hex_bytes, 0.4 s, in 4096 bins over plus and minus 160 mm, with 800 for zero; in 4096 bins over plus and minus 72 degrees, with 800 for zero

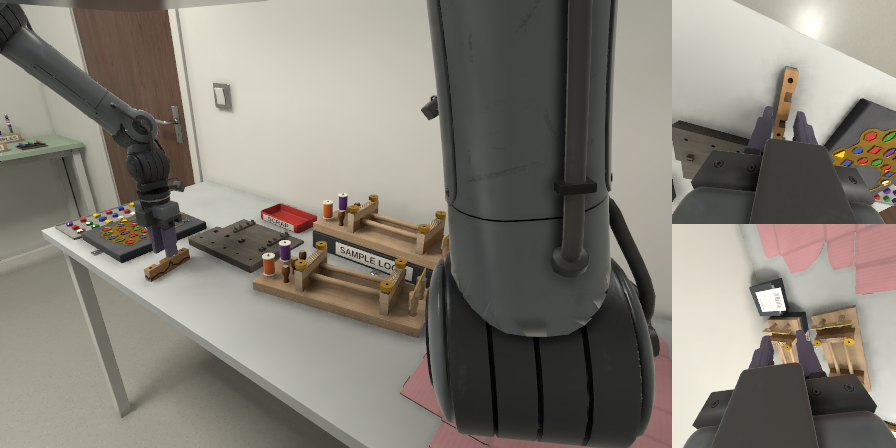R 244 206 586, 31 85 43, -56 53 -64, 35. L -412 445 816, 0 100 0, -90 0 44, 32. Base. Camera 503, 0 42 91, 100 -1 0

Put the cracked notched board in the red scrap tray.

800800800800800800A1B80680683D800800800A9F800800800
